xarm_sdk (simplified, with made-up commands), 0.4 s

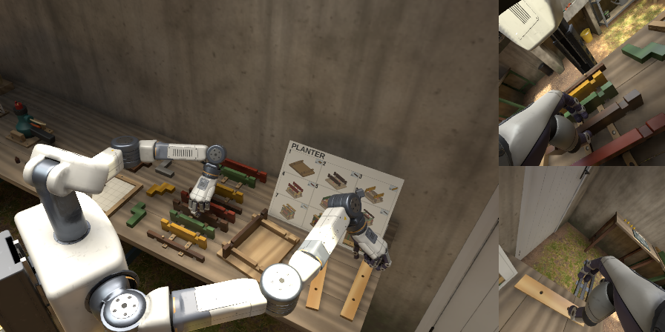R 748 -363 996, 0 1 -100, 41 -91 0, 54, tips 15 12 124, 24 81 125, 6 81 125, -10 40 66, -22 39 59. L 494 196 899, 0 -1 -100, 91 41 0, 22, tips 15 -28 124, 23 -65 125, 6 -66 125, -10 -40 66, -21 -39 59. Base. Camera -14 -735 1994, 47 60 -64, 80 -60 2
right.set_servo_cartesian([747.5, -362.9, 995.8, -179.8, -0.3, 24.2])
right.set_gripper_position(475)
right.move_thumb(14.5, 12.5, 124.1)
right.move_index(23.6, 81.1, 125.4)
right.move_middle(6.0, 81.2, 124.8)
right.move_ring(-9.9, 40.2, 65.8)
right.move_little(-21.5, 39.3, 59.5)
left.set_servo_cartesian([494.5, 196.1, 899.3, -179.8, 0.3, 114.1])
left.set_gripper_position(196)
left.move_thumb(14.9, -28.3, 124.3)
left.move_index(23.3, -65.1, 125.2)
left.move_middle(5.9, -65.6, 124.7)
left.move_ring(-9.7, -40.0, 66.2)
left.move_little(-21.0, -39.2, 59.5)
base.move(0.0, 0.0, 0.0)

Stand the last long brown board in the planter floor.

right.set_servo_cartesian([747.7, -362.9, 995.7, -179.8, -0.3, 24.2])
right.set_gripper_position(478)
right.move_thumb(14.7, 12.2, 124.1)
right.move_index(23.6, 81.3, 125.5)
right.move_middle(6.0, 81.3, 124.9)
right.move_little(-21.0, 39.7, 58.8)
left.set_servo_cartesian([494.4, 195.6, 883.8, -179.8, 0.3, 114.0])
left.set_gripper_position(74)
left.move_thumb(15.0, -36.0, 124.3)
left.move_index(23.3, -58.0, 125.3)
left.move_middle(5.8, -59.5, 124.8)
left.move_ring(-9.9, -40.4, 65.7)
left.move_little(-20.4, -38.5, 58.8)
